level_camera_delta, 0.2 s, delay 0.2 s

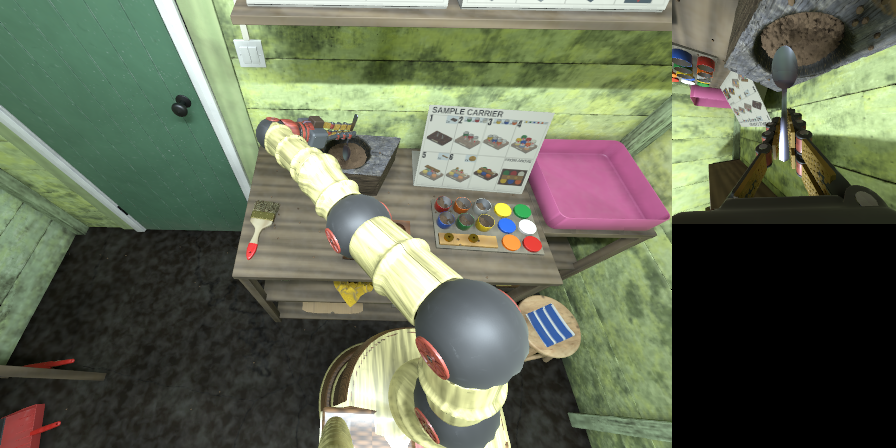R 43 652 719, 76 42 50, -56 3 83, 10. Base. Head 2 60. Camera 1716, 0 87 50, 100 0 0

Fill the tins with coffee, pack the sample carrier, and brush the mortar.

R496525487499488500490 B500500500
